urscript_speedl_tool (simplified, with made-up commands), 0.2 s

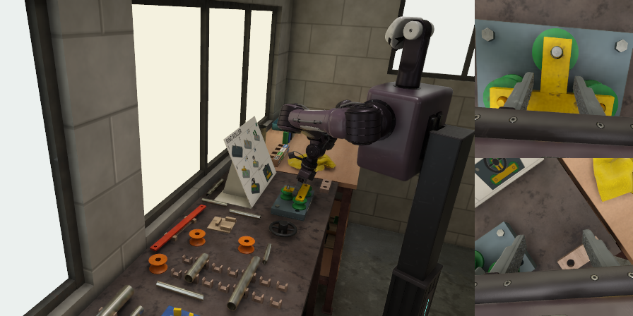R 408 640 1689, -31 88 36, 77 1 64, 76. L 301 742 1503, -27 96 10, 36 0 93, 53. Base. Camera 822, 2 37 93, 100 -4 0

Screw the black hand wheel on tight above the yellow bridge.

right: speedl(in_tool([0.000, 0.000, 0.000, 0.00, 0.00, 0.00]), a=5)
right: rq_move(79)
left: speedl(in_tool([0.014, -0.004, -0.054, 0.00, 0.00, 0.00]), a=5)
left: rq_move(131)
set_base([0.000, 0.000, 0.00])
